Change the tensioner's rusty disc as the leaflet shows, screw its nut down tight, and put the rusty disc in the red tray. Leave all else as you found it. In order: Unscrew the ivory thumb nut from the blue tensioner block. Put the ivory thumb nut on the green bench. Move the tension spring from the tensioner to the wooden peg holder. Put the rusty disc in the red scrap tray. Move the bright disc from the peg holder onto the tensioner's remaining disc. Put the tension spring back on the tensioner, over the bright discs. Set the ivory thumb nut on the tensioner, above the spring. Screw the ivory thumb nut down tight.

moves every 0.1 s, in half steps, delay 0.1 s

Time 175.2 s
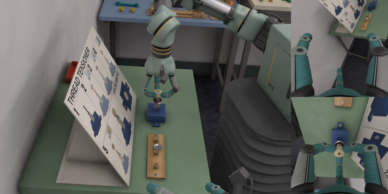C534 R520663493500600500406500534019t500482631i515509631m485508632e532597563 L524632357442544568575496566142t500582647i571459647m429459647e617579347

R503496500500394500500t500501500i499500500m501500500
R503496500500448500500t500498500i501501500m499501500
R502498503500514500500t500497500i502501500m498501500
R502498503500574500500t500496499i504501499m497502499
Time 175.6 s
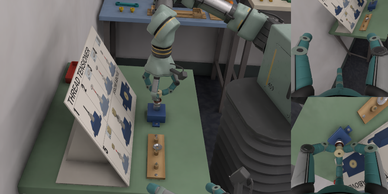C534 R520662493500600500404500472021t500481632i515510632m483509632e533594562 L524632356442544568575496566142t500582647i571459647m429459647e617579347

R502498503500616500500t500497500i503501500
R501498502500634500500
R502498503500644500500i502501501m498501501
R502498503500646500500
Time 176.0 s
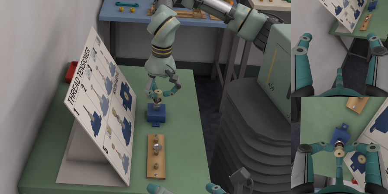C534 R520662493500600500402500522028t500477632i519511632m481511632e532596562 L524632356442544568575496566142t500582647i571459647m429459647e617579347

R502498503500646500500t500499501
R502500503500646500500
R501498502500646500500e491530501
R501498502500646500500
